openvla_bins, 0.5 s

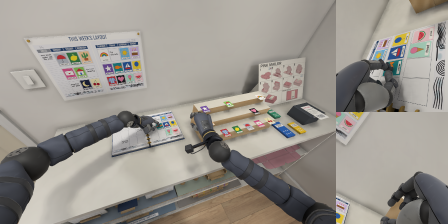R 120 43 653, -18 3 98, -11 -99 1, 10, tips 15 29 125, 15 64 126, 6 44 74, -10 41 66, -22 39 59. L -102 113 755, 4 71 70, -58 59 -56, 0, tips 33 -78 94, 29 -110 121, 6 -41 64, -10 -37 59, -22 -38 54. Base. Head -9 42. Camera 605, 0 -74 -67

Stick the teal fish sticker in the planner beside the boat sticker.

218 111 115 125 127 123 27 128 128 128 128 128 128 128 128 128 128 128 128 128 128 128 136 126 114 128 128 128 0 128 128 128 128 129 128 128 128 128 128 128 128 128 128 128 128 128 128 128 128
